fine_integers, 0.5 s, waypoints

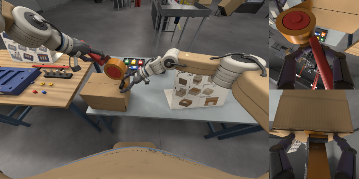R 469 67 212, 8 75 -65, -99 10 0, 104, tips 0 -60 146, 0 61 146. L 481 172 381, 57 -37 -73, 10 92 -38, 16, tips 0 20 148, 0 -13 143. Base. Head 0 52. Camera 93 1 637, 61 0 -79, 0 -100 0
46895,6694,21151,-16088,17844,7357,10413,0,-6005,14588,0,6068,14617,48126,17224,38134,-301,24616,-5370,1619,0,2025,14757,0,-1253,14258,0,0,0,-12,9079

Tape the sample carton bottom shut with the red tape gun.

46729,6578,20284,-16284,17989,7187,10103,0,-5856,14633,0,5705,14714,48974,20952,37602,-227,24699,-5094,55,0,-1313,13032,0,2347,12059,8,8,-1,-41,9091
